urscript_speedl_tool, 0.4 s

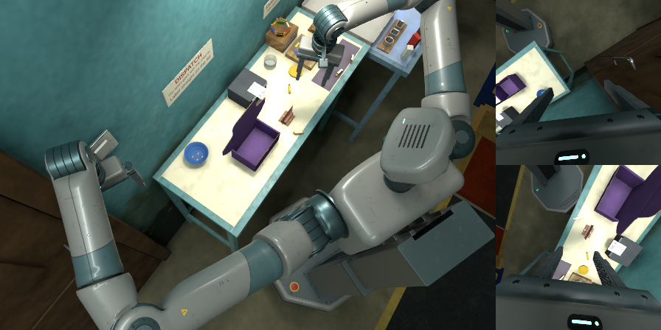R 231 985 676, 0 100 0, -96 -1 27, 76. L -323 874 232, 0 100 0, -85 0 -52, 128. Base. Camera 2083, 2 94 35, 100 -2 0

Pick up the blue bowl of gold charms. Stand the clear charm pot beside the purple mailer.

speedl(in_tool([-0.129, -0.060, 0.103, 0.00, 0.01, 0.48]), a=5) # right
rq_move(103) # right
speedl(in_tool([0.000, 0.000, 0.000, 0.00, 0.00, 0.00]), a=5) # left
rq_move(0) # left
set_base([0.000, 0.000, 0.000])
